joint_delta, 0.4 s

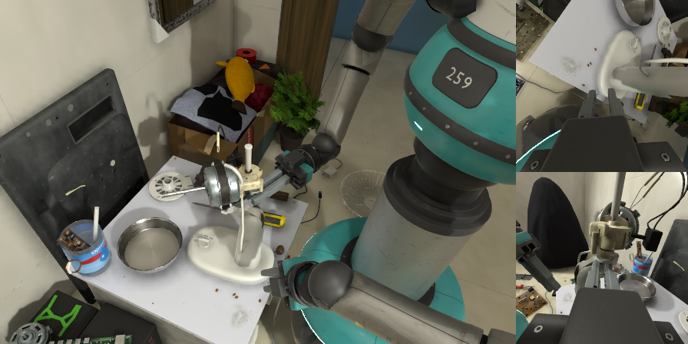R joints -39 40 -29 87 35 53 -12, 218 -210 210, 94 32 -7, 32 -95 -1, 8. L joints 12 24 -68 91 33 -41 50, 238 -75 107, 12 -56 -82, -13 -83 54, 20. Torso joints 12. Camera 431 223 752, -32 -64 -70, -92 40 6

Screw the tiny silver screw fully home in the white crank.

R566579435449424539604492
